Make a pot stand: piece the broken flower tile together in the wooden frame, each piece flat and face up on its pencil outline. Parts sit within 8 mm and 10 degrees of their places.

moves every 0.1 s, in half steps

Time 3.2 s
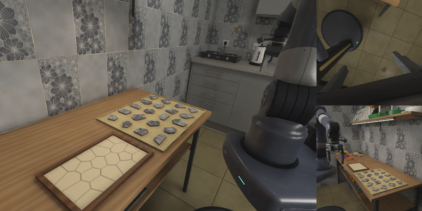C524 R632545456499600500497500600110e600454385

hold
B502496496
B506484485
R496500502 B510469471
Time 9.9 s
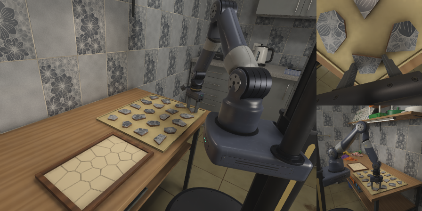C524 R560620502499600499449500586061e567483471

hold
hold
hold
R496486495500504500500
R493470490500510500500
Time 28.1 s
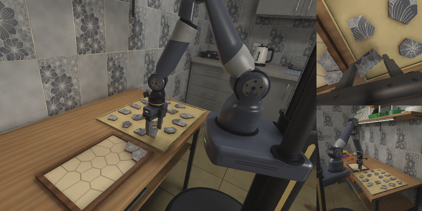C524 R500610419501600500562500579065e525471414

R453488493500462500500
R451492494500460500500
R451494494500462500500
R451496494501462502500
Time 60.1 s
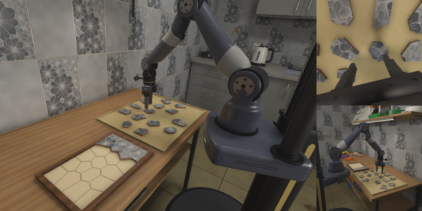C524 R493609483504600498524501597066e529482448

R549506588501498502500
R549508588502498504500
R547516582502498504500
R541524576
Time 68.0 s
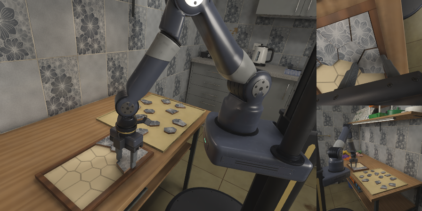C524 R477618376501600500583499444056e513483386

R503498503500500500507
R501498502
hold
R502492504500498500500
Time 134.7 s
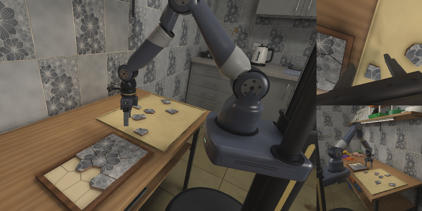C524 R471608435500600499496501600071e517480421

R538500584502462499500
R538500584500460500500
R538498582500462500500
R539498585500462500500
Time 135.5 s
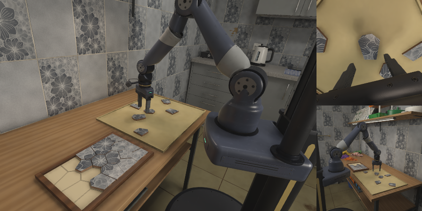C524 R487609471500600499442501581071e526481443

R536520578502460499500
R532528569502462499500
R524534548500464500500
R514534525500468500500
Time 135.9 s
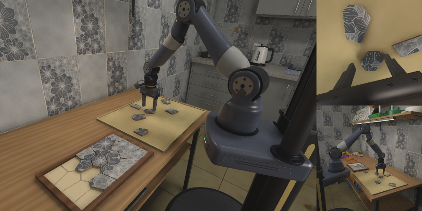C524 R493614485501600499423501564071e528487453

R503520507500482500500
hold
R502498499
R502498499
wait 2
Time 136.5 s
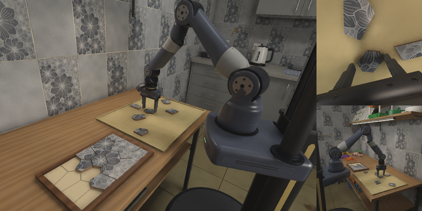C524 R494618487501600499416501555071e527489454

hold
R501500497
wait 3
R499506498
R499512498
R502510499
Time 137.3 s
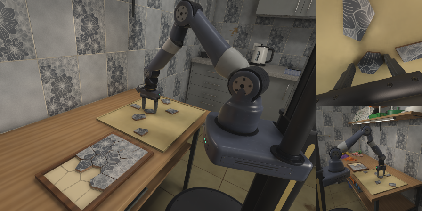C524 R494620487501600499416501555071e527490454

R502502499
hold
R502498499501500502485
hold
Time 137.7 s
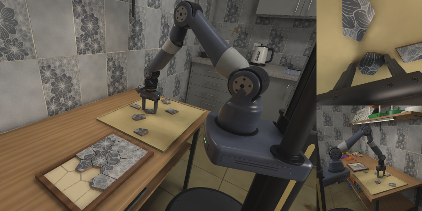C524 R494620486501600499416501555071e527490455

hold
hold
R500496500
R498486496500504500494
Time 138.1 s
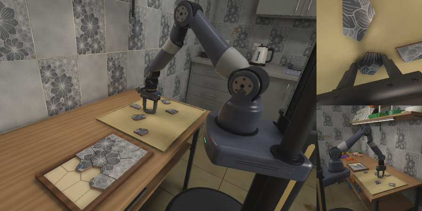C524 R494620487500600499416500555061e527490455

R497472488500510500500
R489462467502522499500
R483460448500534500500
R479466435500538500500
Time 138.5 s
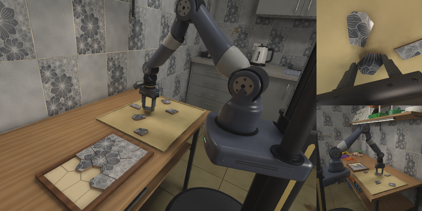C524 R492614482500600500424500565061e527484449

R478476429500538500500
R475484426500538500500
R475490426498538501500
R476494428498538501500
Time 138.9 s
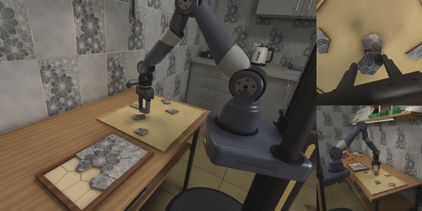C524 R486609465500600500449500586061e525480439

R475496426500538500500
R475498426500538500500
R475498426500540500500
R475498426498540501500
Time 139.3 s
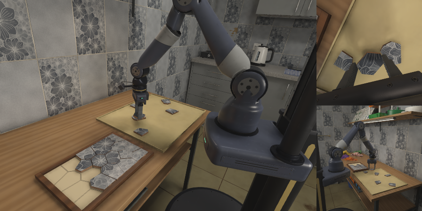C524 R480609448501600500476500597061e521479429

R476498428498538501500
R475500426500538500500
R475500426500538500500
R475498426498538501500
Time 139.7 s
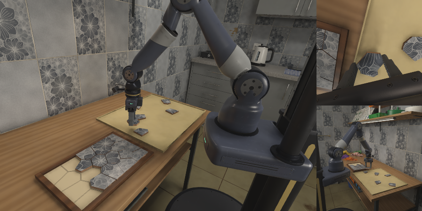C524 R474609432501600500504500600061e517479420

R475498426499538503500
R475498426501538502500
R475498426500538500500
R476498428498538501500
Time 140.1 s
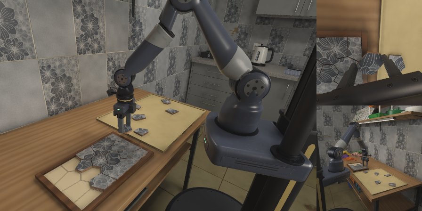C524 R468609416501600501533499595061e515480410

R476500428498540501500
R476498428500540500500
R475498426500538500500
R475498426498538501500
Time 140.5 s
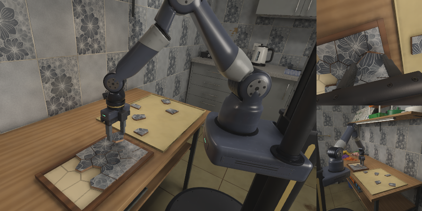C524 R463609400501600501558499581061e512482401

R475500426498540501500
R476500428500538500500
R475500426501538502500
R477502427500538500500
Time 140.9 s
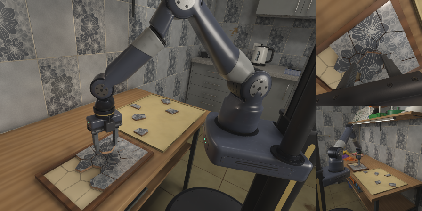C524 R457609384501600501579499561061e510485391

R476504428498538501500
R476510428498540501500
R477514431499538503500
R483518448501536502500
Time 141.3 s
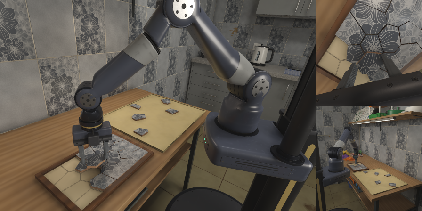C524 R451612368501600500594499535061e507492383

R490520469500530500500
R496514486498518501500
hold
hold
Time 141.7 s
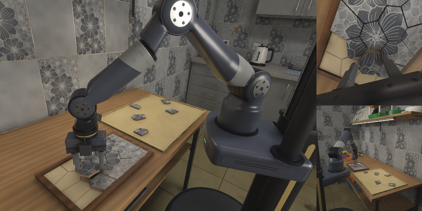C524 R449615364501600500598499521061e506495380

R503498501500500500500
hold
hold
R503502503
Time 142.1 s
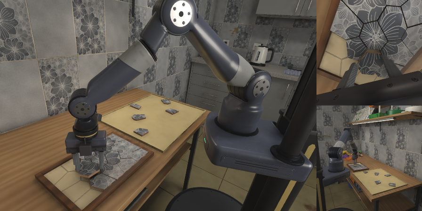C524 R449615364501600500598499521061e506495380

R503508503
R502512504
R501512502
R503510503
